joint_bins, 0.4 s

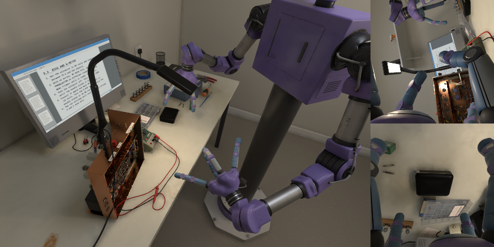R joints -8 31 131 89 -144 65, 403 -328 884, 11 0 -99, 97 23 10, 195, tips 0 -110 179, 110 0 179, 0 110 179, -110 0 179. L joints -2 14 83 148 -107 -44, 470 109 903, 8 -98 16, -35 -18 -92, 40, tips 0 30 179, 144 0 160, 0 -30 179, -143 0 160. Camera 806 575 1526, -34 -69 -64, -92 39 7

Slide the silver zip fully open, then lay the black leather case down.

128 141 132 134 135 132 255 128 128 128 128 128 128 128 128 128 128 128 128 128 128 128 128 128 128 52 128 128 128 128 128 128 128 128 128 128 128 128
